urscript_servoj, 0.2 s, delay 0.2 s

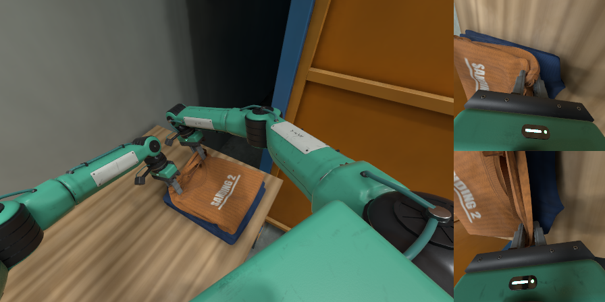R joints 72 19 -89 45 -99 99 -91, 691 -257 872, -37 -20 -91, 80 43 -41, 19. L joints 72 0 -96 56 103 -78 -10, 583 -102 869, -36 -19 -91, 80 43 -41, 18. Torso joints 729. Base. Head -32 46. Camera 126 -44 1521, 59 -36 -72, -52 -85 0
servoj([1.2538, 0.3265, -1.5563, 0.7796, -1.7354, 1.7204, -1.5903]) # right
rq_move(211) # right
servoj([1.2558, 0.0043, -1.6801, 0.9767, 1.7933, -1.3561, -0.1672]) # left
rq_move(212) # left
set_torso([0.729])
set_base([0.000, 0.000, 0.0000])
set_head([-0.5511, 0.7981])

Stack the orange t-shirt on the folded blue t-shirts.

servoj([1.2474, 0.3979, -1.5308, 0.9070, -1.7503, 1.6219, -1.5368]) # right
servoj([1.2881, 0.0166, -1.7212, 1.0539, 1.7088, -1.3079, -0.0826]) # left
set_base([0.000, 0.000, 0.0003])
